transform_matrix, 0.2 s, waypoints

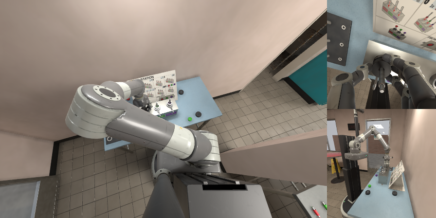R 401 313 162, 0 0 -100, 53 -85 0, 48, tips 0 -36 176, 30 11 178, 0 36 178, -30 21 178. Base. Head 0 63. Camera 4 156 944, 45 0 -89, -1 -100 0
matrix: 0.847 0.532 0.004 0.401 0.532 -0.847 0.002 0.313 0.004 0.000 -1.000 0.162; gripper: 0.048; thumb: 0.000 -0.036 0.176; index: 0.030 0.011 0.178; middle: 0.000 0.036 0.178; ring: -0.030 0.021 0.178
base: 0.000 0.000 0.000
head: -0.008 1.102

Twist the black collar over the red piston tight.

matrix: 0.993 0.117 -0.001 0.399 0.117 -0.993 0.001 0.312 -0.001 -0.001 -1.000 0.161; gripper: 0.033; thumb: 0.000 -0.020 0.172; index: 0.030 0.001 0.175; middle: 0.000 0.028 0.177; ring: -0.030 0.011 0.175
